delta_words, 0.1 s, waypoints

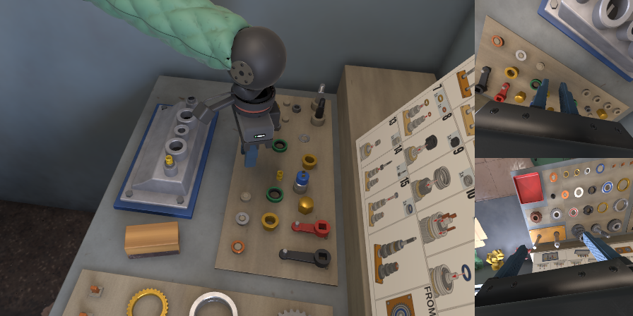R -90 200 -212, 0 100 0, 6 0 100, 110. L 32 515 452, -1 100 0, -19 0 98, 22. Base. Camera 601, 2 76 65, 100 -2 0

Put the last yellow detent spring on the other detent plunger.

R right 1 tipaway 0 L right 63 down 29 away 8 cw 9 tipright 1 B500500500
